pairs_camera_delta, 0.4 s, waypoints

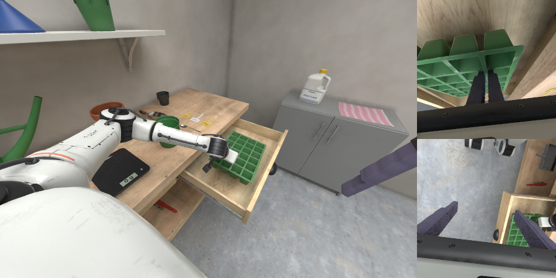R 310 124 228, -17 69 71, -80 -52 32, 128. L 89 84 705, 24 21 95, -85 -42 31, 7. Head 35 39. Camera 625, 0 -78 -63

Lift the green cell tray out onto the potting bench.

R: position x=+0 y=+0 z=+0 | L: position x=+20 y=-41 z=-88 rotation rx=+5.3 ry=-14.7 rz=+21.8 grip=-7
